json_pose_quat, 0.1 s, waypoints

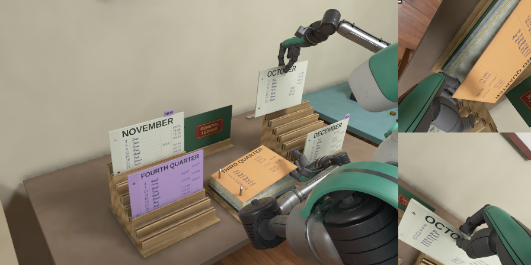R 542 -386 369, 14 -3 -99, 97 -20 15, 0, tips 17 39 124, 24 52 126, 8 53 125, -10 43 56, -22 42 51. L 404 -267 111, 90 -43 4, -4 2 100, 35, tips 15 -22 124, 21 -71 125, 4 -72 125, -13 -72 122, -27 -74 109. Base. Camera -28 659 738, 60 -64 -48, -72 -69 2
{"right": {"position": [0.542, -0.386, 0.369], "rotation": [0.056, 0.774, 0.629, 0.048], "gripper": 0.000, "thumb": [0.017, 0.039, 0.124], "index": [0.024, 0.052, 0.126], "middle": [0.008, 0.053, 0.125], "ring": [-0.010, 0.043, 0.056], "little": [-0.022, 0.042, 0.051]}, "left": {"position": [0.404, -0.267, 0.111], "rotation": [0.610, 0.585, 0.369, 0.387], "gripper": 0.035, "thumb": [0.015, -0.022, 0.124], "index": [0.021, -0.071, 0.125], "middle": [0.004, -0.072, 0.125], "ring": [-0.013, -0.072, 0.122], "little": [-0.027, -0.074, 0.109]}, "base": [0.000, 0.000, 0.000]}

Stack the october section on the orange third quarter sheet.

{"right": {"position": [0.558, -0.308, 0.389], "rotation": [0.051, 0.774, 0.630, 0.041], "thumb": [0.019, 0.070, 0.109], "index": [0.020, 0.037, 0.119], "middle": [0.005, 0.039, 0.117], "little": [-0.021, 0.042, 0.051]}, "left": {"position": [0.349, -0.253, 0.112], "rotation": [0.601, 0.579, 0.394, 0.385], "middle": [0.004, -0.071, 0.125], "little": [-0.027, -0.074, 0.110]}}
